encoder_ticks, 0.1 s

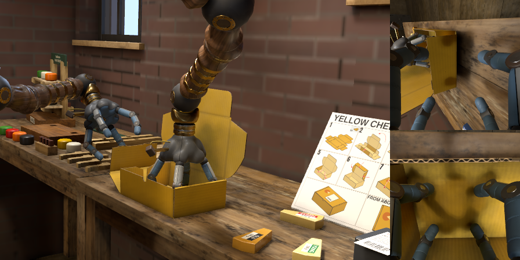R joints 23 71 -121 84 71 -58 27, 621 -48 20, 0 1 -100, 71 71 1, 100, tips 0 -62 178, 58 0 178, 0 58 178, -60 -1 177. L joints 35 18 -10 78 56 -113 -55, 606 282 119, 0 -81 -59, -71 42 -57, 121, tips 0 68 180, 74 0 180, 0 -73 180, -74 0 180. Torso joints 542. Base. Camera -274 -1224 452, 61 77 -16, 79 -62 4
2307,2850,668,3001,2859,1391,2354,100,0,-62,178,58,0,178,0,58,178,-60,-1,177,2441,2250,1934,2937,2687,761,1417,121,0,68,180,74,0,180,0,-73,180,-74,0,180,542,0,0,2048

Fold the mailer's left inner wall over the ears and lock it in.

2320,2833,663,2989,2854,1425,2329,102,0,-61,179,60,0,179,0,60,178,-61,0,179,2440,2252,1933,2936,2687,761,1419,104,0,58,183,60,0,179,0,-60,179,-68,0,182,541,0,0,2048
